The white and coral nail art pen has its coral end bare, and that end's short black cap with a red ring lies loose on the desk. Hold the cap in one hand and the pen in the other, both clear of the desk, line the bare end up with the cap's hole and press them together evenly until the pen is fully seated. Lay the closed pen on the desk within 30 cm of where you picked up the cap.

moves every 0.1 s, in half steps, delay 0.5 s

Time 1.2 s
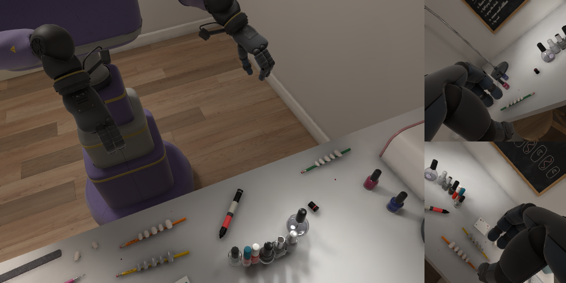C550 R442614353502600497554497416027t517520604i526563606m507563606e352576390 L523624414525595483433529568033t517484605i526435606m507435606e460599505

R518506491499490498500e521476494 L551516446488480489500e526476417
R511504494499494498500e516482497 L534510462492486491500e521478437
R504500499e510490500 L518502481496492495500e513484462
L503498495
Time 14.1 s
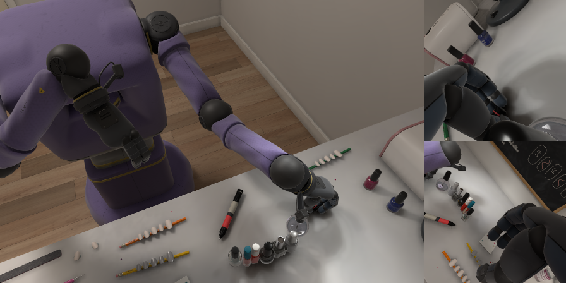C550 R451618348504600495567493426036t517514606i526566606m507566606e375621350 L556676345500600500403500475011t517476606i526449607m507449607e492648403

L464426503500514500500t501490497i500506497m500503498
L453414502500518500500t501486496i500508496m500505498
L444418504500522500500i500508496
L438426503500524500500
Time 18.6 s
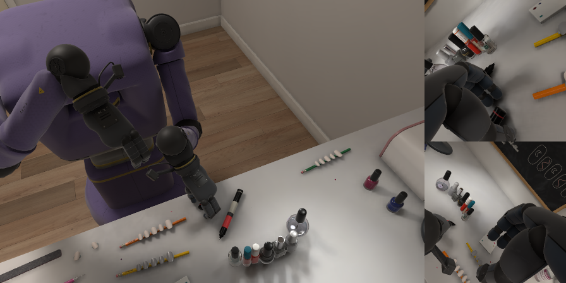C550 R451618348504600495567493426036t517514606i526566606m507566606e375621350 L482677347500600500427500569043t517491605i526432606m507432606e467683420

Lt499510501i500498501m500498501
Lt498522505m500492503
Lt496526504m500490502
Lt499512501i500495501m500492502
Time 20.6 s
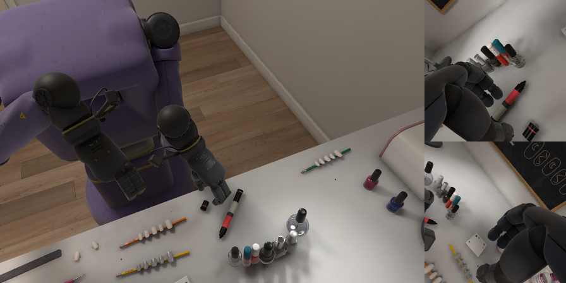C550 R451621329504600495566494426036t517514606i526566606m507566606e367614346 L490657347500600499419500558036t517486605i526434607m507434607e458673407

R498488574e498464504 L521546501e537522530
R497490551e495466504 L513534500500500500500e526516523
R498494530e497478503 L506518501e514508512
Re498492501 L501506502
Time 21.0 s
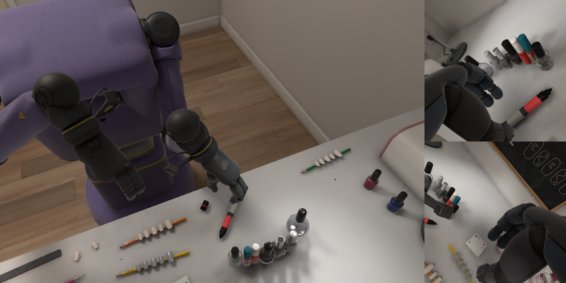C550 R451620334505600495567493426036t517514606i526566606m507566606e367613346 L499658346500600500409500541036t517486605i526434607m507434607e462669404

R498498504
hold
hold
hold
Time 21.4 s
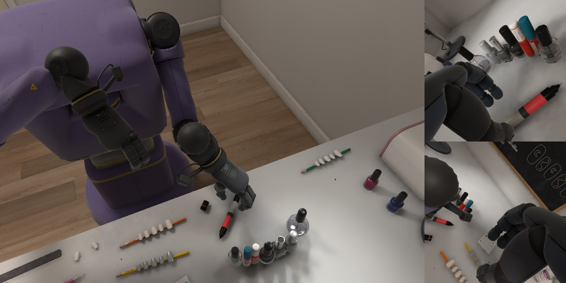C550 R451618347504600494567493426036t517514606i526566606m507566606e366606347 L503667346500600500408500540036t517486605i526434607m507434607e469673410

hold
R500496503
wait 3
L498506501
R498498501 L500516500500498500500e512506508
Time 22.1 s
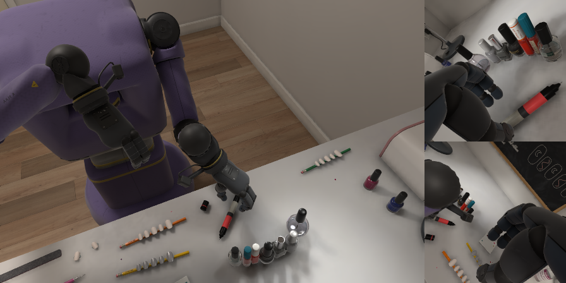C550 R451618348504600495567493426036t517514606i526566606m507566606e366605347 L503667346500600500408500540036t517486605i526434607m507434607e470674411

L500524500e518508513
L500528500i500501500e511510514
L498526501t501491499i500507498m500504499
L497522503t500497500i500503500m500503500
L498516501t501487498i500509498m500505499
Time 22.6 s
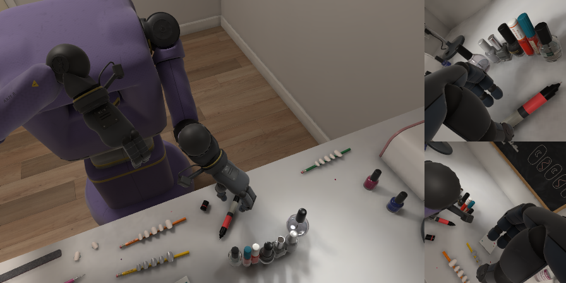C550 R451618348504600495567493426036t517514606i526566606m507566606e366605347 L503668346500600500408500540036t517486605i526434607m507434607e469674411

L498510501t499500500i500501500m500500501
L498504501t500502500i500499500
Lt499506501i500497501m500497501
Lt500506501
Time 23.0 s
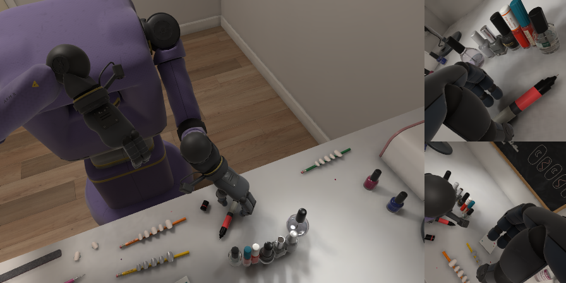C550 R452618348504600495567493426036t517514606i526566606m507566606e366605347 L503674346500600500408500539034t517485605i526435607m507435607e472677414

Lt500505501i500497501m500497501
Lt500498501i500503501m500503501
L498500501t500496500i500504500m500504500
Li500505500m500505500
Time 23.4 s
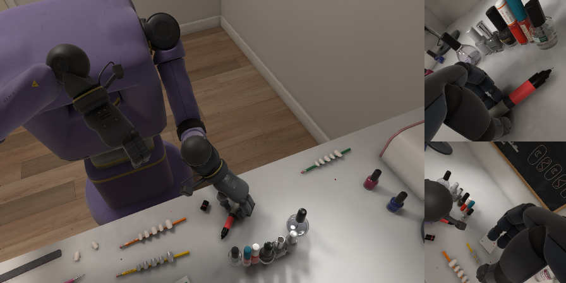C550 R451618348504600495567493426036t517514606i526566606m507566606e367605347 L503676346500600499408501539023t517478605i526439606m507439606e471678415

L497500503t500494500i500506500m500506500
Li500505500m500505500
Li500505500m500505500
Lt500495500i500505500m500505500
Lt500499500i500501500m500505500
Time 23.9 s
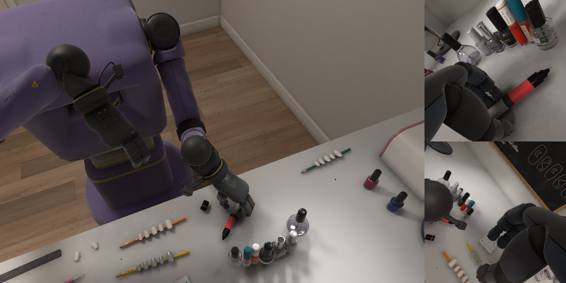C550 R452618348504600495567493426036t517514606i526566606m507566606e367605347 L503676345500600499408501539025t517480606i526440607m507440607e471678415

L500500503i500499500m500506500
Lt501490497i500506497m500503498
Lt502477492i500514494m500508497e525496506
Lt504466484i500521488m500512494e550490511
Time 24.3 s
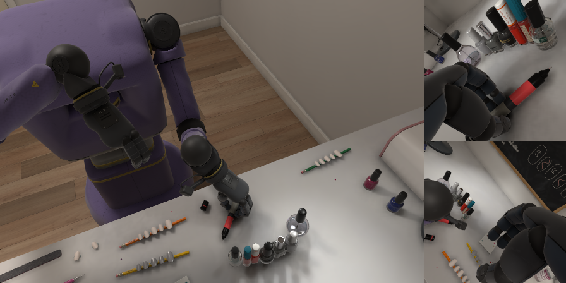C550 R451618348504600495567493426036t517514606i526566606m507566606e366605347 L503676345500600500408500539015t517476606i526446607m507446607e471678415

Lt504465483i500523487m500513494e557486513
Le556482512
L498498501e554478510
Le552476510
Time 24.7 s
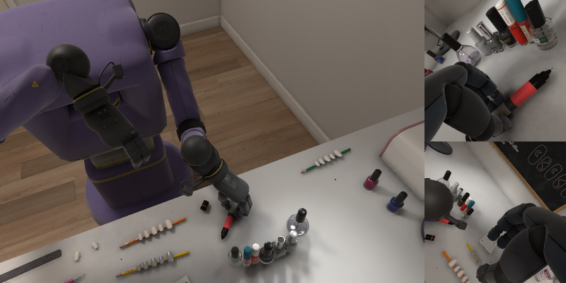C550 R452618348504600495567493426036t517514606i526566606m507566606e366605347 L503676345500600499408500539013t517476606i526448607m507448607e471678415

Le549472510
Le547470508
Le545468508
Le543466506
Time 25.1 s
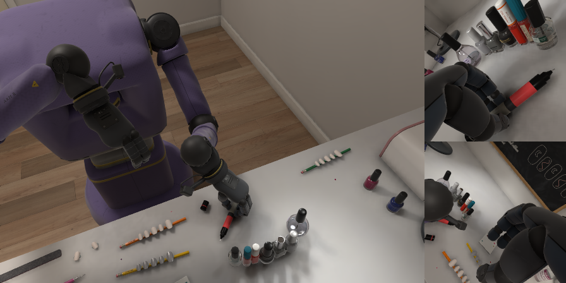C550 R452618348504600495567493426036t517514606i526566606m507566606e366605347 L503676345500600500408500539009t516473605i526448606m507448606e483675418

Le539464504
Le537462504
Le535460502
Le532458502
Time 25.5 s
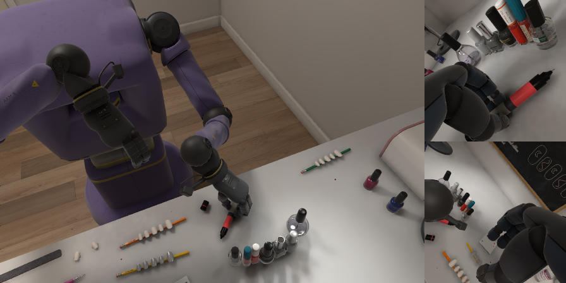C550 R452618348504600495567493426036t517514606i526566606m507566606e366605347 L503676345500600500408500539009t516473605i526448606m507448606e494669421

Le530458502
Le526456500
Le524456498
Le522454498
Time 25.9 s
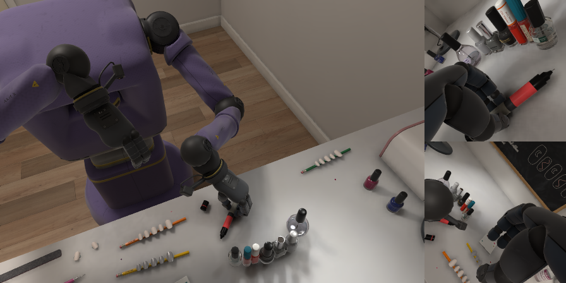C550 R452618348504600495567493426036t517514606i526566606m507566606e366605347 L503676345500600500408500539009t516473605i526448606m507448606e503662422

Le519454498
Le516454495
Le513454494
Le511454494
